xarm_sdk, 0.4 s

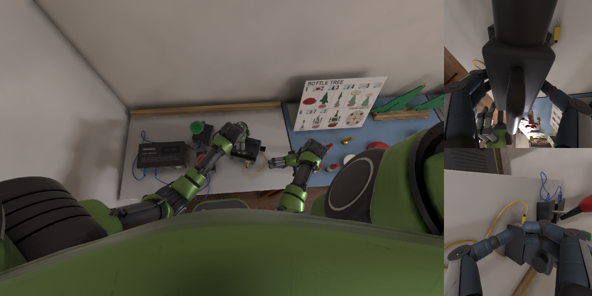R 316 -271 103, 0 78 -62, 1 62 78, 14, tips 0 -16 129, 12 15 131, -12 15 131. L 438 -155 135, -11 -27 -96, 94 -34 -1, 68, tips 0 40 143, 12 -46 147, -12 -46 147. Base. Camera 91 -7 983, 37 -3 -93, -9 -100 0
right.set_servo_cartesian([315.7, -271.4, 103.3, 128.6, -0.6, 179.8])
right.set_gripper_position(92)
right.move_thumb(0.0, -16.0, 129.3)
right.move_index(11.5, 14.8, 130.6)
right.move_middle(-11.5, 14.7, 130.9)
left.set_servo_cartesian([437.7, -154.5, 134.7, -179.7, 17.1, 70.1])
left.set_gripper_position(460)
left.move_thumb(0.0, 39.7, 142.5)
left.move_index(11.5, -45.5, 146.6)
left.move_middle(-11.5, -45.7, 146.9)
base.move(0.0, 0.0, 0.0)

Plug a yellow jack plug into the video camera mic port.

right.set_servo_cartesian([315.1, -271.2, 103.4, 128.6, -0.6, 179.8])
right.set_gripper_position(90)
right.move_thumb(0.0, -15.6, 129.6)
right.move_index(11.5, 14.6, 130.8)
right.move_middle(-11.5, 14.8, 130.9)
left.set_servo_cartesian([440.0, -155.6, 152.0, -179.7, 17.3, 70.1])
left.set_gripper_position(361)
left.move_thumb(0.0, 5.4, 132.4)
left.move_index(11.5, -10.8, 138.6)
left.move_middle(-11.5, -14.2, 141.3)
base.move(-0.1, 0.0, 0.0)
